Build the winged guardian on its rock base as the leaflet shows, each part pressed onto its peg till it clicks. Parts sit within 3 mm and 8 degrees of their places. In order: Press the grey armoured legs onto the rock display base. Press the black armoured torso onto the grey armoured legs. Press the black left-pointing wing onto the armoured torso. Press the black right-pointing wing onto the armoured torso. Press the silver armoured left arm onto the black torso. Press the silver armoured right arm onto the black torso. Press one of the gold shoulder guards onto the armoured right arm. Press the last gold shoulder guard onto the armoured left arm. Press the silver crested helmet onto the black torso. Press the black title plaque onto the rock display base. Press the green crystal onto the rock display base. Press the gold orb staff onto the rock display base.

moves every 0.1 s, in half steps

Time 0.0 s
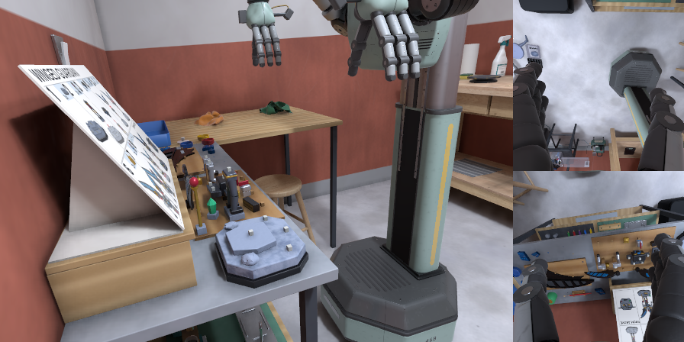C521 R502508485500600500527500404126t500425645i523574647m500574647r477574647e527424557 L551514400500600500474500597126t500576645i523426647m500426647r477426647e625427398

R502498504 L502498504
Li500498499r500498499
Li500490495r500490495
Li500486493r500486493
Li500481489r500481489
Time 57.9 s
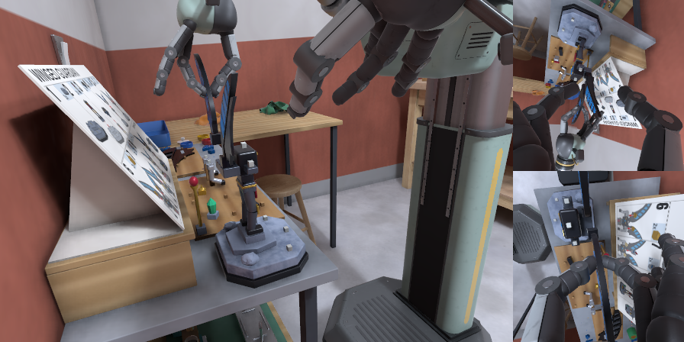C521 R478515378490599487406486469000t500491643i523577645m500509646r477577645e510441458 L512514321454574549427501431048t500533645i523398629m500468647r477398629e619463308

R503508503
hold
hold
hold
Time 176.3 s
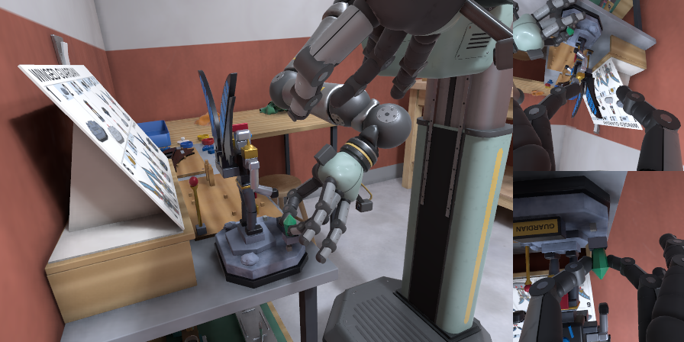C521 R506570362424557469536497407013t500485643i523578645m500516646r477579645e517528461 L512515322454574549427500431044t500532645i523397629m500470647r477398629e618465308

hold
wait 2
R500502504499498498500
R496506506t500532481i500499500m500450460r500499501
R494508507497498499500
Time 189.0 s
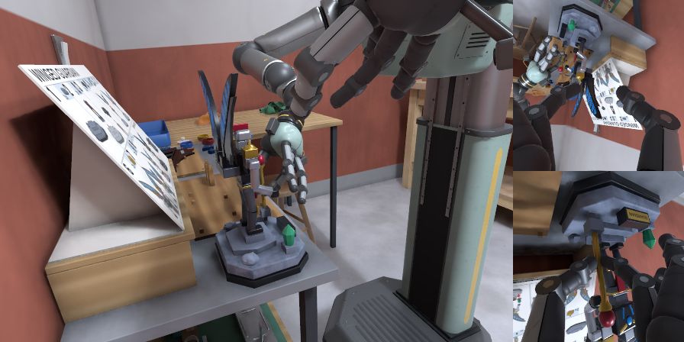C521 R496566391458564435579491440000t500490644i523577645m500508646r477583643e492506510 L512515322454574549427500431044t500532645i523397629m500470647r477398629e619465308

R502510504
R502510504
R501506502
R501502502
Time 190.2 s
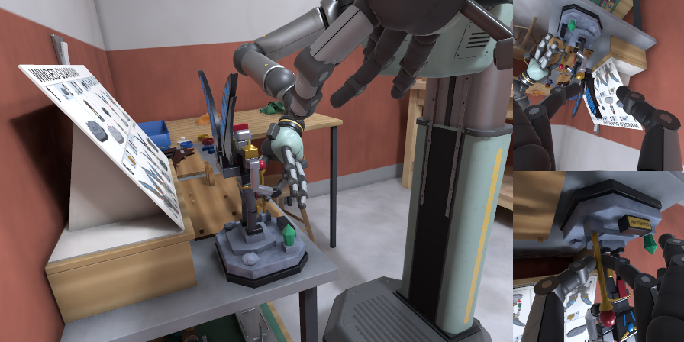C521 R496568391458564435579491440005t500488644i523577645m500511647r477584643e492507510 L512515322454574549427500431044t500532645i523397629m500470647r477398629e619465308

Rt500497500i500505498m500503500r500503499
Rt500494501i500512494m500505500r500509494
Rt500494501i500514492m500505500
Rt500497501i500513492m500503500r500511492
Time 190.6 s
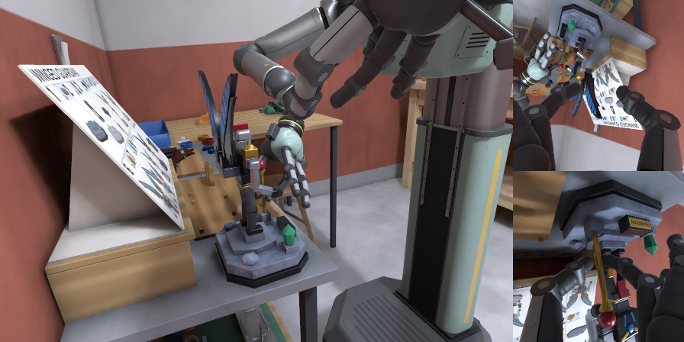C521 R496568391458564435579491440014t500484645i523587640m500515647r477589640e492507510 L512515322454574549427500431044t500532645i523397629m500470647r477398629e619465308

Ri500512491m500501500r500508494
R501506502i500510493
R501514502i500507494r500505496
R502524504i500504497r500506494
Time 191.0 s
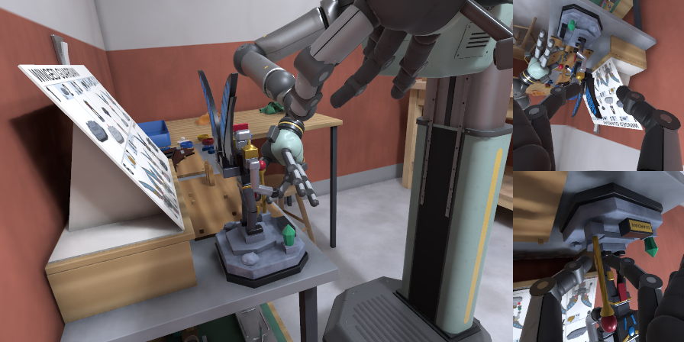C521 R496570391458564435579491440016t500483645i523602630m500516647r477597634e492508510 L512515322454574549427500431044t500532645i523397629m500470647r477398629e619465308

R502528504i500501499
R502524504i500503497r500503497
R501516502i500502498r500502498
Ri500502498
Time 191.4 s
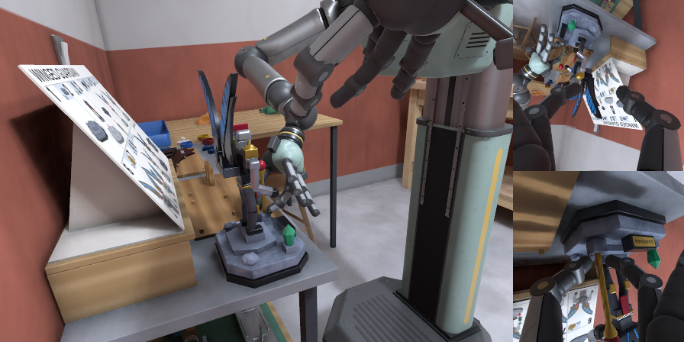C521 R496575391458564435579491440016t500483645i523601631m500516647r477598633e493510509 L512515322454574549427500431044t500532645i523397629m500470647r477398629e619465308

hold
Ri500503497r500502498
Rr500505495
Rt500503500i500502498m500498500
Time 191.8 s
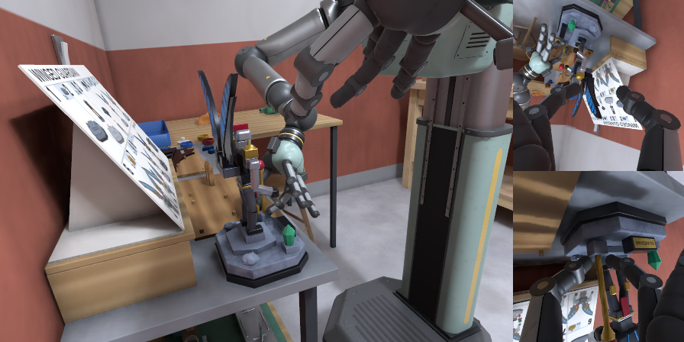C521 R496576391458564435579491440016t500483645i523601631m500516647r477597634e493510509 L512515322454574549427500431044t500532645i523397629m500470647r477398629e619465308

Rt500506500m500495500
Rm500495500
Rt500506500m500494500
Rt500506500m500497500
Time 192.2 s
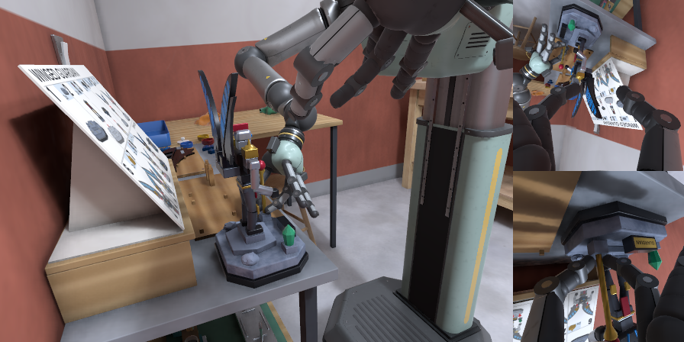C521 R496575391458564435579491440007t500487646i523600631m500512647r477598633e493510509 L512515322454574549427500431044t500532645i523397629m500470647r477398629e619465308

Rt500506499m500500499
Rt500507497i500502498m500488495r500504496
Rt500518490i500499500m500471484r500502499
Rt500527483i500496503m500459472r500499501
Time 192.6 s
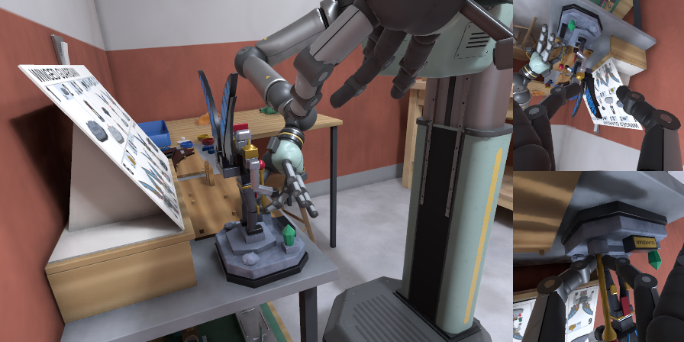C521 R496575391458564435579491440002t500490645i523599633m500510646r477598633e493510509 L512515322454574549427500431044t500532645i523397629m500470647r477398629e619465308

Rt500522487i500494504m500466479r500495504
R503500503t500516492i500494504m500474486r500493505
Rt500514493i500497502m500476487r500492506
Rt500517491m500472484
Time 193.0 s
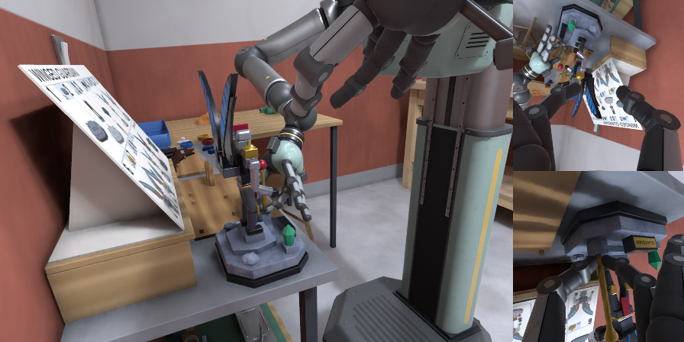C521 R496575391458564435579491440002t500491645i523587641m500510646r477592638e493510509 L512515322454574549427500431044t500532645i523397629m500470647r477398629e619465308

Rt500520489i500502499m500468481r500495503
R502502504t500523487m500464477r500498501
R501512502t500525485m500461473e499500492
R501522502t500528482m500458469r500497501e500502489
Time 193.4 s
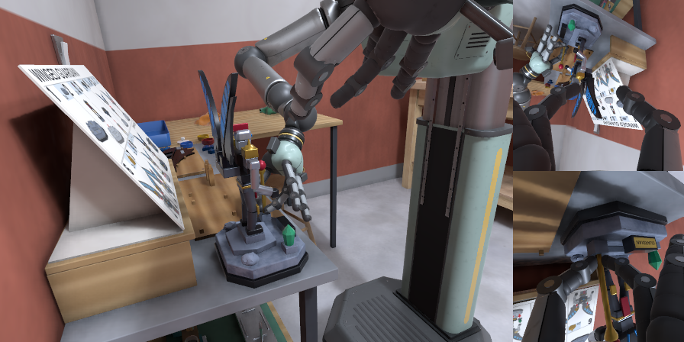C521 R496576391458563435579490440001t500491644i523588641m500510646r477588641e493509509 L512515322454574549427500431044t500532645i523397629m500470647r477398629e619465308

R502530504t500527483r500496502
R502540504t500527483r500495503
R502542505r500495503
hold
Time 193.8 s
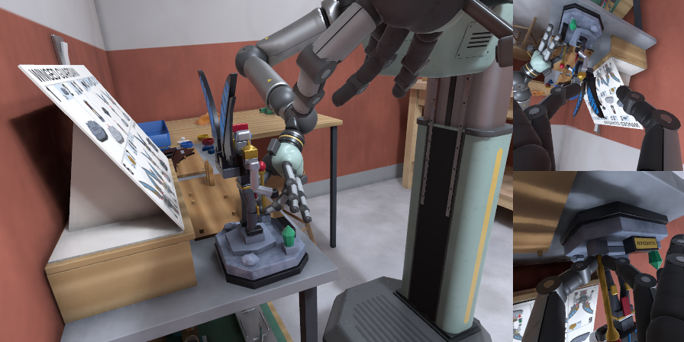C521 R495576390457562434579490440001t500491644i523589640m500510646r477583643e493509509 L513515322454574549427500431044t500532645i523397629m500470647r477398629e618465308

R502530505m500458470r500499500
R503518507
R504508509506500499500r500499500
R504498509r500497501
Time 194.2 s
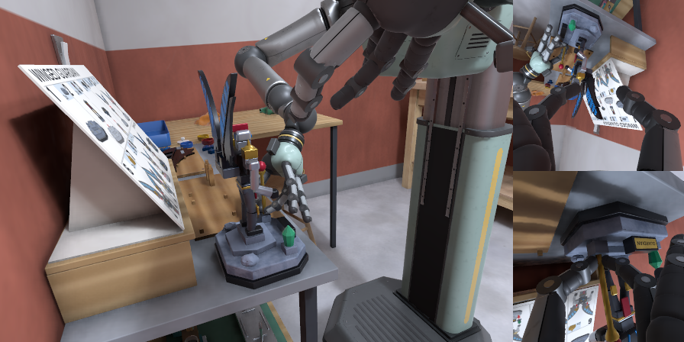C521 R495576390458563435579490440001t500491644i523589640m500510646r477581644e493510509 L512515321454574549427501431044t500532645i523397629m500470647r477398629e618465308

hold
hold
hold
hold
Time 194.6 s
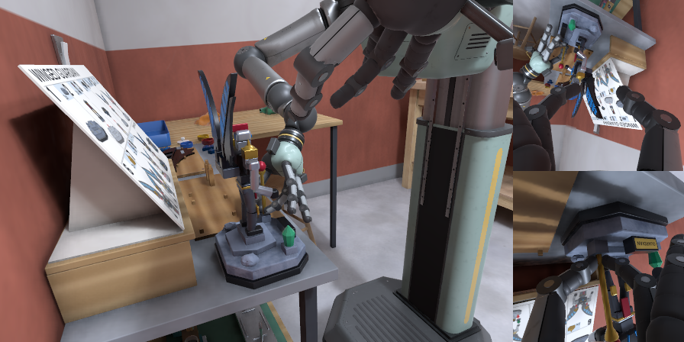C521 R495576390458563435579491440001t500491644i523589640m500510646r477578645e493510509 L512515322454574549428500431044t500532645i523397629m500470647r477398629e619465308

Rt500520489m500468481
R506502508t500506497m500490496
Rt500499500m500500501
Rm500501500
hold
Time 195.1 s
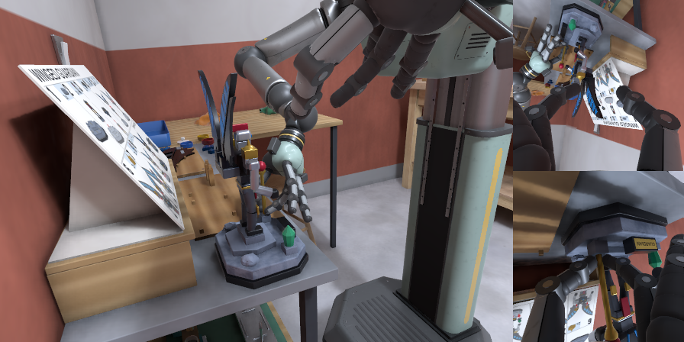C521 R496576391458563435579491440006t500489644i523589640m500512647r477578645e493510509 L512515322454574549427500431044t500532645i523397629m500470647r477398629e619465308

Rt500500499m500500499
R502502505t500497500m500502499
Rt500491500i500505496m500506499r500509495
R504498509t500486500i500509493m500510499r500514492
R508492512t500481500i500507495m500511500r500514492
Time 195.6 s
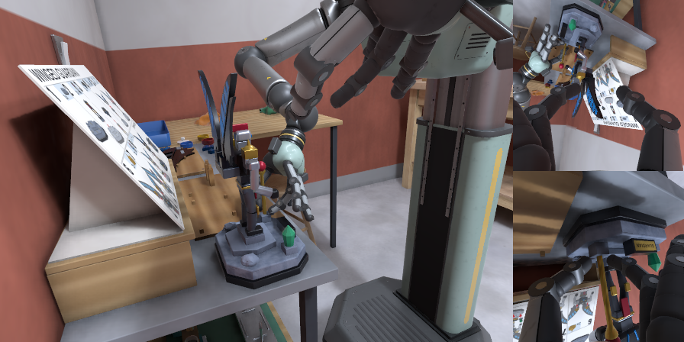C521 R496576392458564436579491440022t500480644i523591638m500520646r477588640e493510509 L512515322454574549427500431044t500532645i523397629m500470647r477398629e619465308

R510482517t500485500i500507495m500511500r500512492
R518472525t500489500i500510492m500510500r500510493
R529464531r500508494e498488521
R538458535t500498500i500504496r500506495e498488521
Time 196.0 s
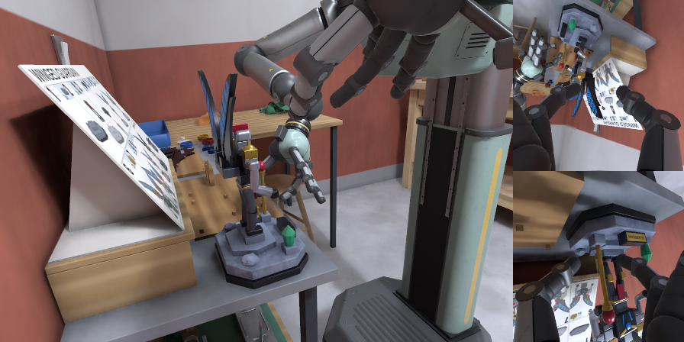C521 R501570397458564435579491440045t500467644i523601631m500530646r477600631e492508514 L512515322454574549427500431044t500532645i523397629m500470647r477398629e619465308

R549450539i500502498e500494520
R556446541i500502498e503504512
R556450536501500497500i500503498e505514496
R550458532i500504496e505520478
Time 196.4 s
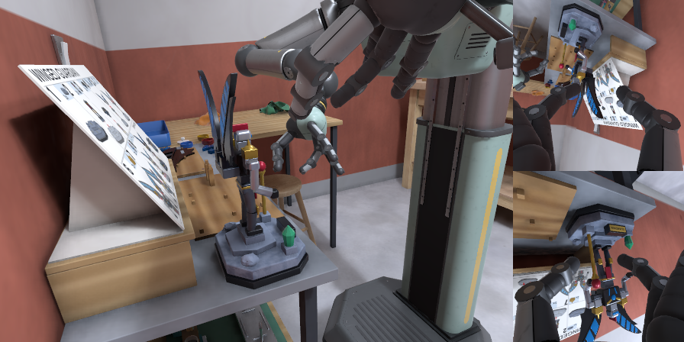C521 R512559405459564435579491440046t500467644i523601631m500531646r477602629e493508516 L512515322454574549427500431044t500532645i523397629m500470647r477398629e619465308

R541464527500500500500i500503498e503516463
R531472521e497500444
R521480512e492486440
R512488508e493480451
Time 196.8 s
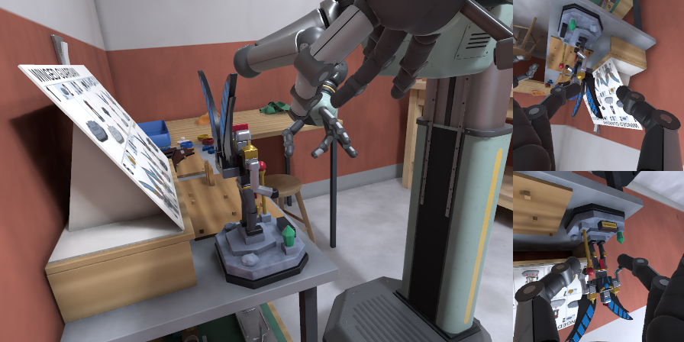C521 R518553409459564435580491440046t500467644i523602630m500531646r477602629e492509507 L512515322454574549427500431044t500532645i523397629m500470647r477398629e618465308

Re497486473
hold
hold
hold
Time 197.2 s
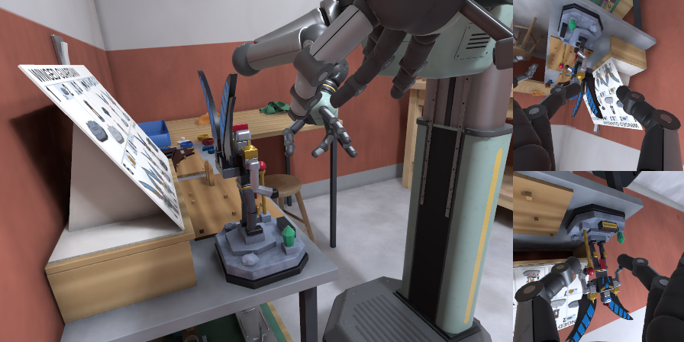C521 R518553409458564435579491440046t500467644i523602630m500531646r477602629e492507504 L512515322454574549427500431044t500532645i523397629m500470647r477398629e618465308

hold
hold
hold
hold
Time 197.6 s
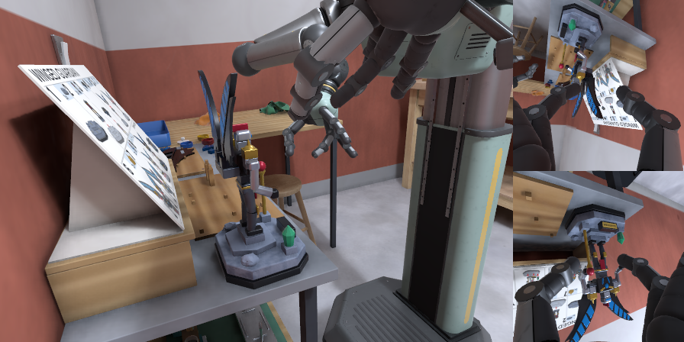C521 R518554409458564435579491440046t500467644i523602630m500531646r477602629e492507504 L512515322454574549427500431044t500532645i523397629m500470647r477398629e618465308

hold
hold
hold
hold
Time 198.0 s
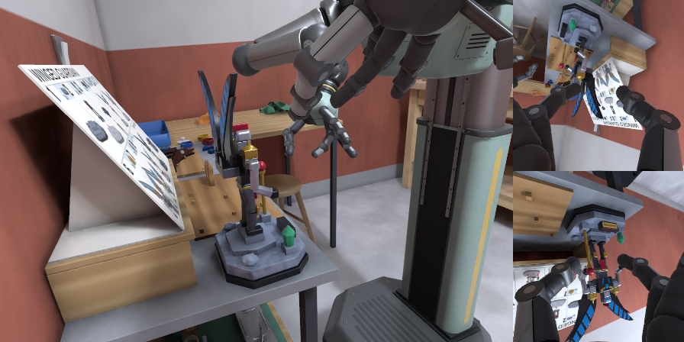C521 R518554409458564435579491440046t500467644i523602630m500531646r477602629e492507504 L512515322454574549427500431044t500532645i523397629m500470647r477398629e618465308

done
